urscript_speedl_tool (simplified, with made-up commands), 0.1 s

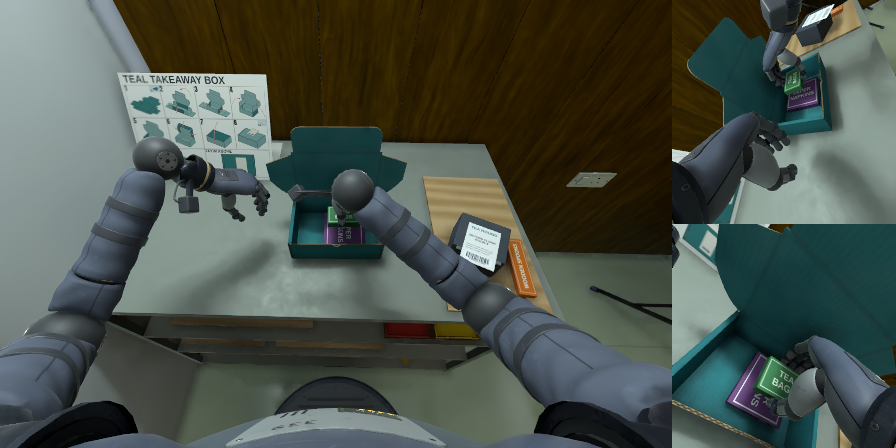R 14 544 426, 0 100 -1, 0 1 100, 50, tips 14 11 124, 21 75 125, 4 76 125, -12 76 122, -27 90 109. L -200 504 396, 0 100 0, -88 0 -47, 30, tips 15 -24 124, 21 -69 126, 4 -69 125, -12 -69 121, -27 -71 109. Base. Head 0 54. Camera 1437, 0 81 59, 100 0 0

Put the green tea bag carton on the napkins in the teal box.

right: speedl(in_tool([0.004, 0.002, 0.112, 0.00, 0.00, 0.00]), a=5)
right: rq_move(162)
right: set_thumb([0.000, 0.000, 0.000])
right: set_index([0.000, 0.000, 0.000])
right: set_middle([0.000, 0.000, 0.000])
right: set_ring([0.000, 0.000, 0.000])
right: set_little([0.000, 0.000, 0.000])
left: speedl(in_tool([0.000, 0.000, 0.000, 0.00, 0.00, 0.00]), a=5)
left: rq_move(174)
left: set_thumb([0.000, 0.000, 0.000])
left: set_index([0.000, 0.000, 0.000])
left: set_middle([0.000, 0.000, 0.000])
left: set_ring([0.000, 0.000, 0.000])
left: set_little([0.000, 0.000, 0.000])
set_base([0.000, 0.000, 0.00])
set_head([0.00, 0.00])
